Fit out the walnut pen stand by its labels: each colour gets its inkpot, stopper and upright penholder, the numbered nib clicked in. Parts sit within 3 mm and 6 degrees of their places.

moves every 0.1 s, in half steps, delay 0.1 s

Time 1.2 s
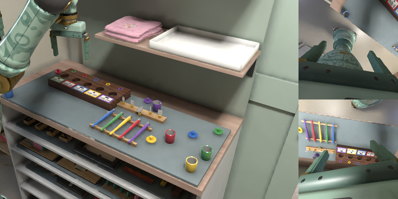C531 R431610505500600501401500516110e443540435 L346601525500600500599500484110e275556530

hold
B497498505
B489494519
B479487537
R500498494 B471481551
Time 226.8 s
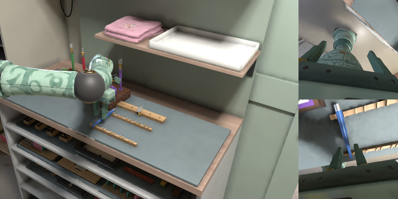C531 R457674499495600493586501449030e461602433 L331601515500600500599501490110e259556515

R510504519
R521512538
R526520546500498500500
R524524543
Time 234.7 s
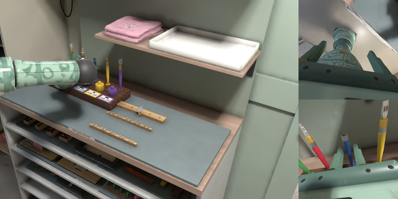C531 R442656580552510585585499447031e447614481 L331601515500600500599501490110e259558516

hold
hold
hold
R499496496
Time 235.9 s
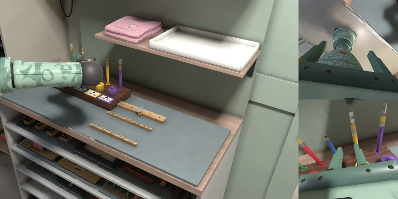C531 R451654560560526575578499438031e456609466 L331601515500600500599500490110e259558516

R584512426479522519500
R584512426479524519500
R584510426479524519500
R583510426480522522500
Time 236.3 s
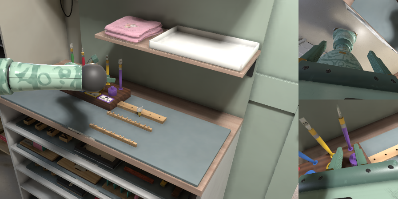C531 R471656542566548557566499425031e461605451 L331601515500600500599500490110e259558516

R583512424480522522500
R583512424482524522500
R581512425483522525500
R578514429484522523500
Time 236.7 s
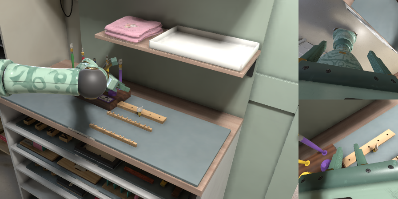C531 R489659526564566540553500415031e462602437 L331601515500600500599500490110e259558516

R568518435486520521500
R557522446489516518500
R538526464493510513500
R519524480496506507500
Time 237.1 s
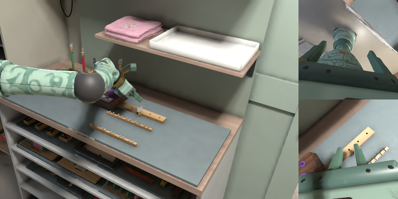C531 R499664516559575529544500410031e461601432 L331601515500600500599501490110e259558516

R506514491
R500504498500502500500
hold
hold
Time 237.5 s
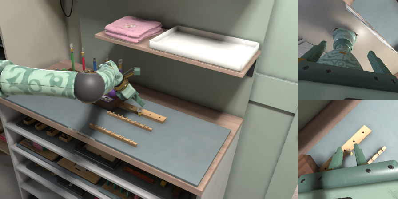C531 R499665516559576528543500410031e461602432 L331601515500600500599501490110e259558516

R500520498
R499538498
R499544498
R500536500
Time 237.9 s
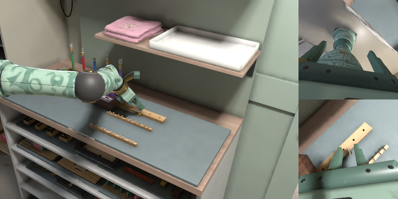C531 R499673516559576528543500410031e462602434 L331601515500600500599501490110e259558516

R500520500
R498506500
hold
hold
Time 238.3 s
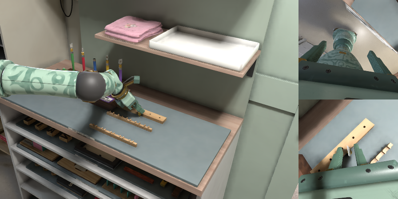C531 R499675516559576528543500410031e462603435 L331601515500600500599501490110e259558516

R500498500500500500470
hold
hold
hold
